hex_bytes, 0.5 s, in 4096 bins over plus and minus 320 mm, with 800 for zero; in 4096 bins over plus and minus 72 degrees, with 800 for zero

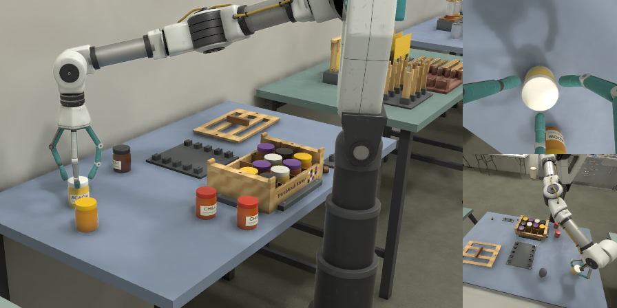R -379 724 1603, 1 100 0, 94 -1 -34, 60, tips 0 -37 200, 32 18 200, -32 18 200. Base. Camera 800, 1 37 93, 100 -3 0

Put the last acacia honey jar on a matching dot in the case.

80380081E800800800A6C800800800800800800800800800800800800
